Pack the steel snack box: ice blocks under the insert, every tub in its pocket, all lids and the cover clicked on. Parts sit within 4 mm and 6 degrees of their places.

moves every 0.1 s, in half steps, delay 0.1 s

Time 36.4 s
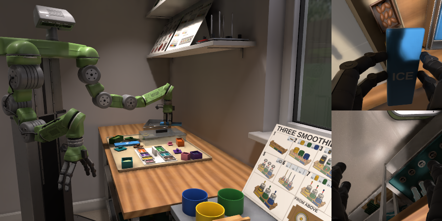C509 R405608501500600500545500589126t518426647i518574647m482574647r482426647e342566541 L499596708499599512513488598050t518560647i518494644m482496643r482563647e434549662

B457542500
B453544500
B451546501
B451547501
B452546500
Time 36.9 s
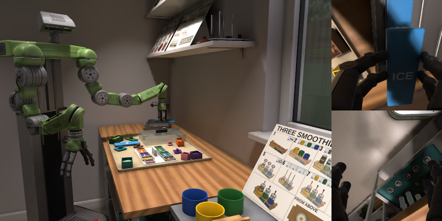C509 R395608530500600500545500589126t518426647i518574647m482574647r482426647e333566567 L488596737499599512512488599050t518560647i518494644m482496643r482563647e425549688

B453544500
B457541500
B461537500
B467532500
B473526501
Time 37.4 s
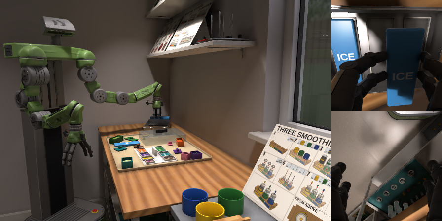C509 R384608561500600500545500589126t518426647i518574647m482574647r482426647e323566598 L478596768499599512512489599050t518560647i518494644m482496643r482563647e414549719

B481518501
B489510500
B496504500
hold
hold
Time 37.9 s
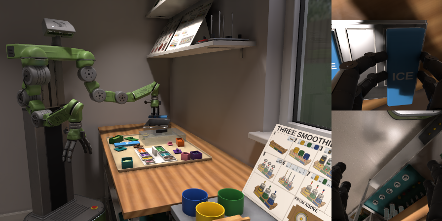C509 R381608570500600500545500589126t518426647i518574647m482574647r482426647e319566610 L474596777499599512512488599050t518560647i518494644m482496643r482563647e410549731

hold
hold
hold
hold
hold
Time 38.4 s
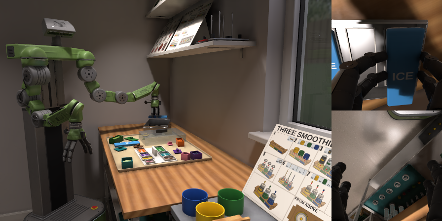C509 R381608570500600500545500589126t518426647i518574647m482574647r482426647e319566610 L474596777499599512512488599050t518560647i518494644m482496643r482563647e410549731

L499504496507500502500
L500512497512500506500
L502524499516500508500
L501534502518500507500
L498534504
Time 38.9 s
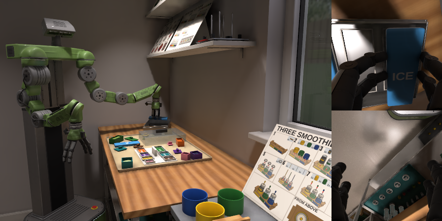C509 R381608570500600500545500589126t518426647i518574647m482574647r482426647e319566610 L475600777494598521513480597050t518560647i518494644m482496643r482563647e411551729

L498526504
L496518505
L495514504
L496514501
L499516498
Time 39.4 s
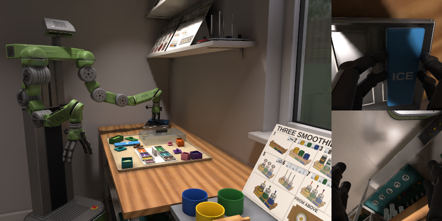C509 R381608570500600500545500589126t518426647i518574647m482574647r482426647e319566610 L475607779494597523513478597050t518560647i518494644m482496643r482563647e411554728

L504510492
L507502487
L504498492496500498500
L499500498491500495500
L495502504485502491500
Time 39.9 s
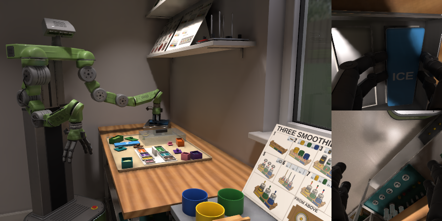C509 R381608570500600500545500589126t518426647i518574647m482574647r482426647e319566610 L476609777494598521513479597050t519560647i518494644m482496643r482563647e411554728

L494504505483502491500
L494502505486500495500
L495500504493500498500
L494500502
L496500501499500498500
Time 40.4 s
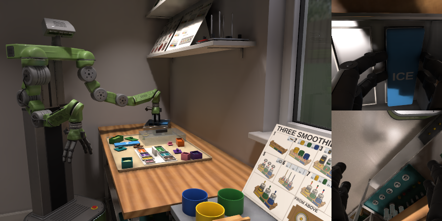C509 R381608570500600500545500589126t518426647i518574647m482574647r482426647e319566610 L475611778499599511512489599050t519560647i518494644m482496643r482563647e410554732

hold
hold
Lt500508499i500497500m500495501r500502500
Lt500509500i500488502m500486504r500504500
Lt500509499m500485504r500505500
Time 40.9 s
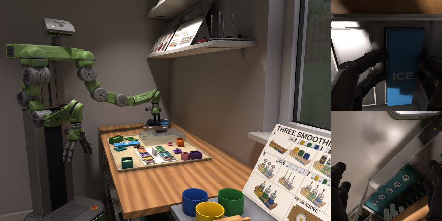C509 R381608570500600500545500589126t518426647i518574647m482574647r482426647e319566610 L475611778499599510512490599054t518563647i518493644m482494643r482564647e410554732

Lt500509499i500488502m500486504r500502500
Lt500505499i500498501m500498501r500499500
Lt500509497i500503500m500505499
Lt500513495i500505500m500510498
Lt500517493i500504500m500507499r500499500
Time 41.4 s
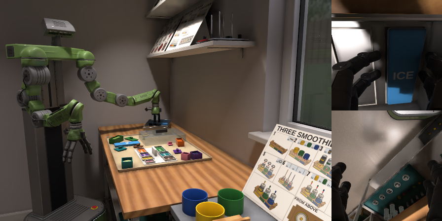C509 R381608570500600500545500589126t518426647i518574647m482574647r482426647e319566610 L475611778500599510512490599070t518570647i518484646m482484646r482566647e410554732

Lt500519491m500502500
Lt500520490r500497500
Lt500518490m500498500r500494501
Lt500516491r500490501
Lt501513492r500487502
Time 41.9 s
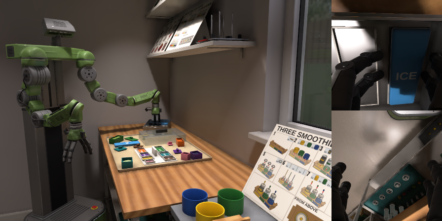C509 R381608570500600500545500589126t518426647i518574647m482574647r482426647e319566610 L475611778499600510512490599073t518576645i518487646m482488646r482569646e410555732

Lt501510494r500483503
Lt501494499r500482504
Lt501485501r500484504
Lt500478502r500485504
Lt500485503
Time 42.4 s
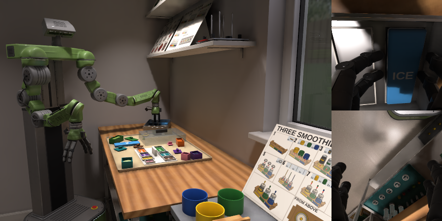C509 R381608570500600500545500589126t518426647i518574647m482574647r482426647e319566610 L475611779500599511512490599062t519566644i518487646m482488646r482563647e410554732

Lt499497503r500491503
Lt499498504r500495502
Lt498497504r500499501
Lt498499503r500500499
Lt499504501r500502498
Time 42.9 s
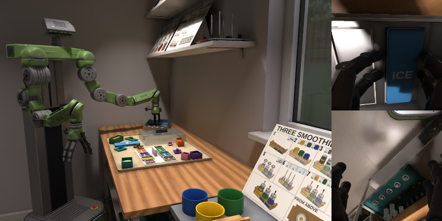C509 R381608570500600500545500589126t518426647i518574647m482574647r482426647e319566610 L475610779500599511512489599060t518563648i518487646m482488646r482564648e410554732

L498502494t500506498r500504496
Lt501507496r500504496
Lt502494497r500498501
Lt501492499r500496503
L497496500t500493501r500497503
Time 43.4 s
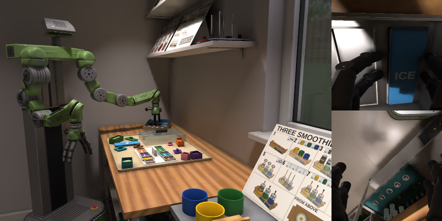C509 R381608570500600500545500589126t518426647i518574647m482574647r482426647e319566610 L475611778500599511512489599063t519567645i518487646m482488646r482567645e410555732

L496494498t500495502r500495503
L498486497t500497503r500495502
L498470497t500497504r500494502
L499458498r500495500
L497452500t500500499r500501499
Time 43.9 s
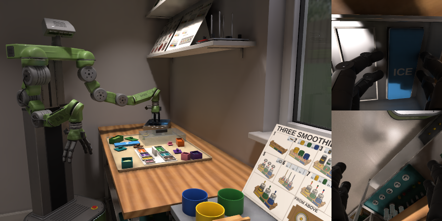C509 R381608570500600500545500589126t518426647i518574647m482574647r482426647e319566610 L475607778500599511512490599059t518562649i518487646m482488646r482562649e410554732

L497454500t500499498m500500501r500504498
L497472500i500500501r500505499
hold
Lt500500499r500502499
hold
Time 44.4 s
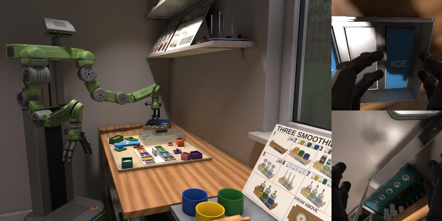C509 R381608570500600500545500589126t518426647i518574647m482574647r482426647e319566610 L475600778500599510512490599058t518561647i518487647m482487647r482565647e410550732

L496494495t500489499i500478500m500477500r500498499
L491478479500498500500t500483500i500474500m500474500r500492500
L484466457500496500500t500480500m500477500r500487500
L477470427498494501500t500492500r500487500
L470482405497492500500t500495500r500488500
